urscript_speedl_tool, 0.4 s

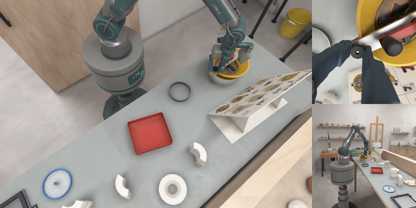R 317 783 591, 1 100 0, 100 0 -10, 26. Base. Camera 928, 0 90 45, 100 0 0

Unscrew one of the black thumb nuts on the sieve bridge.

speedl(in_tool([0.008, -0.003, 0.000, 0.02, 0.01, -0.52]), a=5)
rq_move(255)
set_base([0.000, 0.000, 0.000])
